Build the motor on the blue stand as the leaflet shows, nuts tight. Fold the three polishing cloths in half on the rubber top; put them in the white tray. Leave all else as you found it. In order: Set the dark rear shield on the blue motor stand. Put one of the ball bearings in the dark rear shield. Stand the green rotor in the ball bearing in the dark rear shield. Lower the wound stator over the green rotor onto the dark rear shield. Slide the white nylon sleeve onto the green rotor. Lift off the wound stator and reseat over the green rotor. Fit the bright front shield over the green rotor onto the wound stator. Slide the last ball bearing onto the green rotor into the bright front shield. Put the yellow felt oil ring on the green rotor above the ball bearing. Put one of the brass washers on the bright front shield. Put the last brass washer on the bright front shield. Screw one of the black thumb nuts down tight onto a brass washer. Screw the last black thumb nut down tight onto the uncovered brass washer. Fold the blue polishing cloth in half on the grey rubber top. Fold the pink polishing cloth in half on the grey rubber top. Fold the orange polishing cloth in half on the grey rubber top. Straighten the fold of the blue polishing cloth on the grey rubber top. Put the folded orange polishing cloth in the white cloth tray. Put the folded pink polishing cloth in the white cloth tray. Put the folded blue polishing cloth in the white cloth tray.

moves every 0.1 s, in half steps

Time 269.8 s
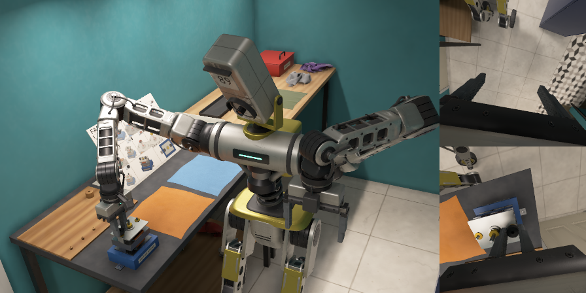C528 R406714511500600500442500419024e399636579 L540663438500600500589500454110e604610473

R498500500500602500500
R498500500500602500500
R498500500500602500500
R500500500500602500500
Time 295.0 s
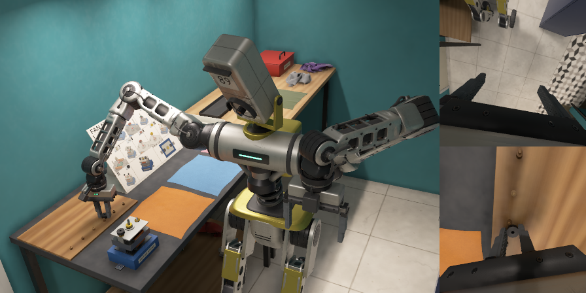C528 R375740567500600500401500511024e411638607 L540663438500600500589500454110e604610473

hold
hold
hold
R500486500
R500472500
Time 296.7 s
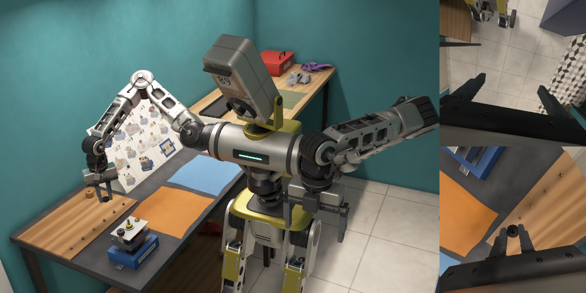C528 R382717561500600500411500454024e420630613 L540662438500600500589500454110e604610473

R513480487500468498500
R513480489500466500500
R513480489500466500500
R515480487500466500500
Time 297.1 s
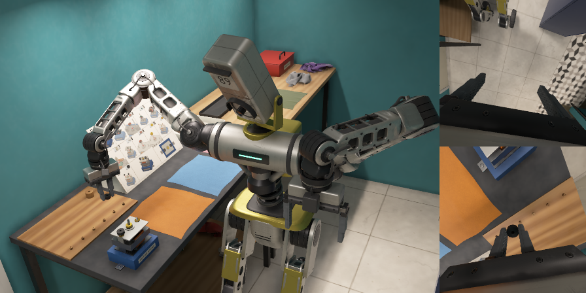C528 R384713559500600500423500436024e421630614 L540662438500600500589500454110e604610473

R515480487500468500500
R513480489500468500500
R513480489500466498500
R513480487500466498500
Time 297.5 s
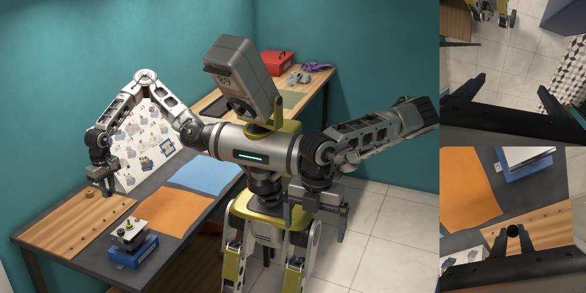C528 R387708556500600500445500417024e422630615 L540663438500600500589500454110e604610473

R515480487500468500500
R515480487498468500500
R515480487500466500500
R513482487500466500500
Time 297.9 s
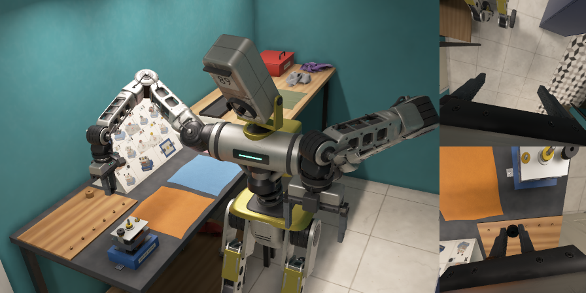C528 R391704553500600500468500405024e422630615 L540662438500600500589500454110e604610473

R515488485500466500500
R515492483500468500500
R515494483500468500500
R517496483500466500500
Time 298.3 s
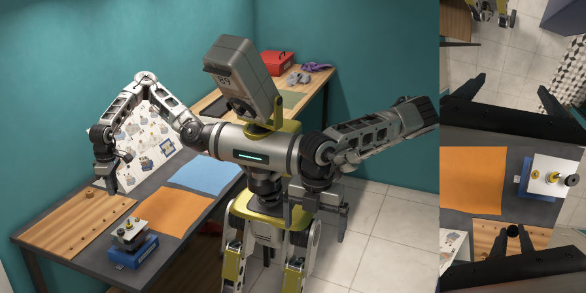C528 R394702549500600500492500400024e421632615 L540663438500600500589500454110e604610473

R519498484500466500500
R518498481500468500500
R518498481500468498500
R518498481500466498500
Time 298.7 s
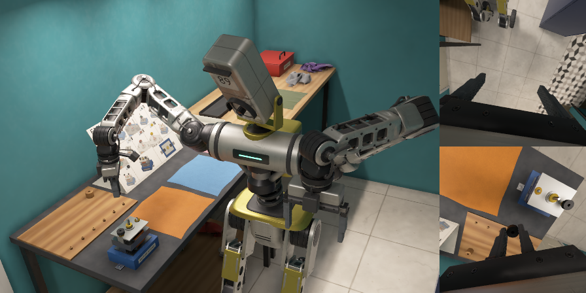C528 R398701545500600500518500402024e419634614 L540663438500600500589500454110e604610473

R517496483500466500500
R519498484500466500500
R520498482500468500500
R518498481500468500500
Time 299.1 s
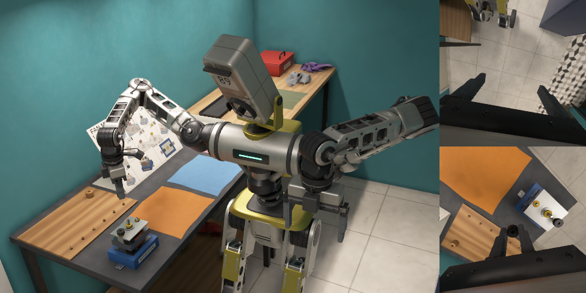C528 R402701542500600500542500409024e416636612 L540663438500600500589500454110e604610473

R518498481500466500500
R517498483500466500500
R517498483500468500500
R518498481500468500500
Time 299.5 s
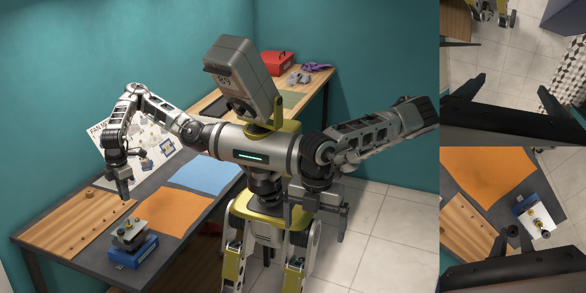C528 R406700538500600500563500423024e412640610 L540663438500600500589500454110e604610473

R520498482500466500500
R520498482500466500500
R518498481500466500500
R518496481500468500500
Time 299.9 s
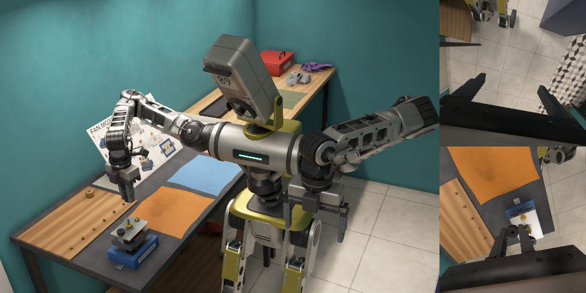C528 R410700534500600500579500439024e408644606 L540663438500600500589500454110e604610473

R517498483500468500500
R515498485500470500500
R515498485500472498500
R515500485500474498500
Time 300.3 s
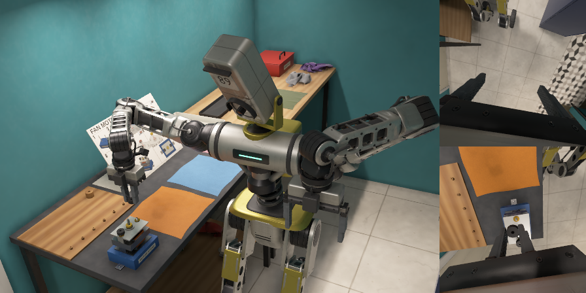C528 R414699530500600500592500461024e404650602 L540663438500600500589500454110e604610473

R511504489500476500500
R507508493500478500500
R504512496500482500500
R502516498500484500500
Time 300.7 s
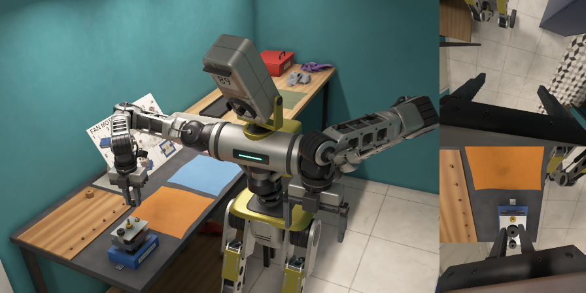C528 R415701529500600500597500476024e402654599 L540663438500600500589500454110e604610473

R500516500500486500500
R500516500500488500500
R500514500500490500500
R500510500500492500500
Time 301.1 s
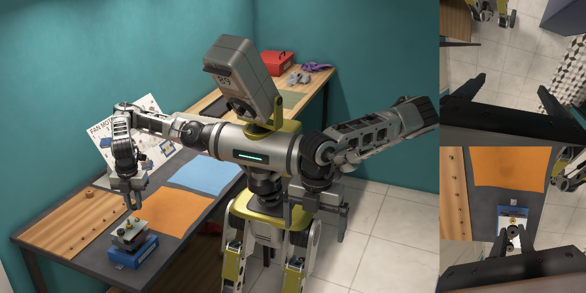C528 R415704529500600500599500485024e402653600 L540663438500600500589500454110e604610473

R500506500500494500500
R500504500
hold
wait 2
R500502500
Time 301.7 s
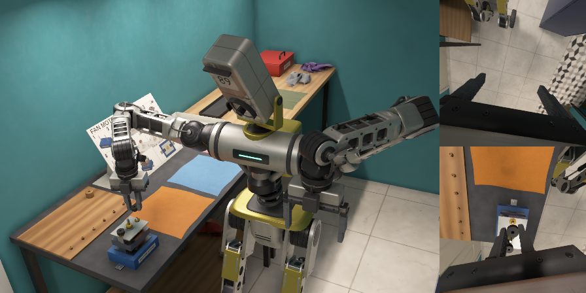C528 R415705529500600500599500487024e402653600 L540663438500600500589500454110e604610473

R500504502
R502508502
R502512500
R500516498
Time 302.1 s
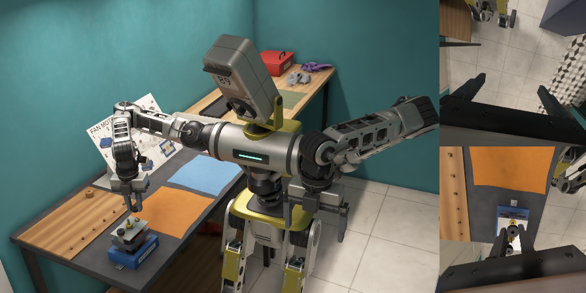C528 R415707529500600500599500486024e403653600 L540663438500600500589500454110e604610473

R500518500
R500518500
R500516500
R500514500
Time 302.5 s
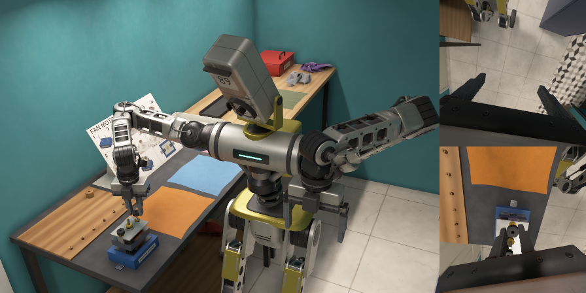C528 R415711529500600500599500487024e402653600 L540663438500600500589500454110e604610473

R500512500
R500508500
R500504500
hold
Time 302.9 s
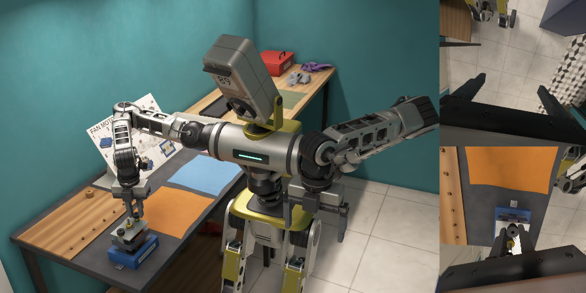C528 R415713529500600500599500487024e402653600 L540663438500600500589500454110e604610473

R500502500
hold
R500500500
hold
R500502500
hold
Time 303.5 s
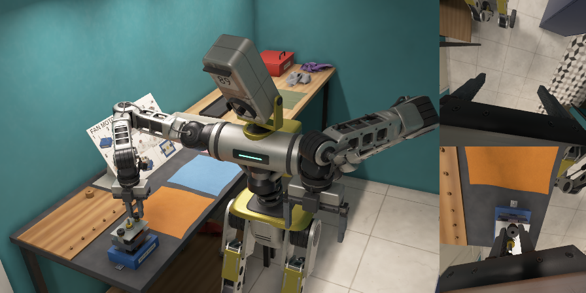C528 R415713529500600500599500487024e402653600 L540663438500600500589500454110e604610473

R500504500
R500504500
R500504500
R500502500
hold
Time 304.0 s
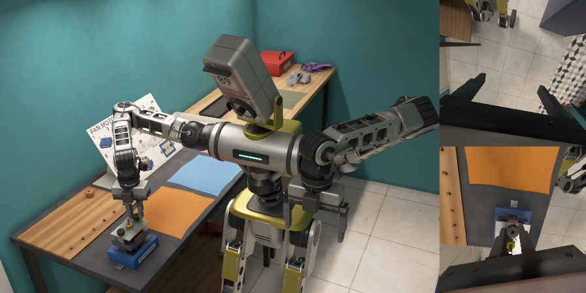C528 R415714529500600500599500487024e402653600 L540663438500600500589500454110e604610473

hold
R500502500500522500500
R500502500500548500500
R500502500500574500500
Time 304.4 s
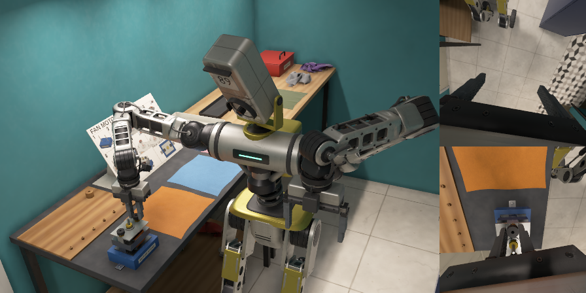C528 R415714529500600500593500464024e402653600 L540663438500600500589500454110e604610473

R500504500500596500500
R500504500500606500500
R500504500500608500500
R500504500500608500500
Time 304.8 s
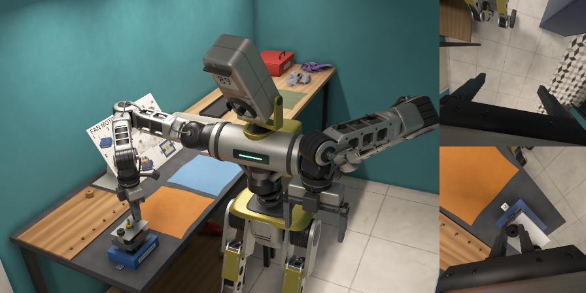C528 R415714529500600500541500409024e402653600 L540663438500600500589500454110e604610473

R500504500500608500500
R500504500500608500500
R500504500500608500500
R500504500500608500500
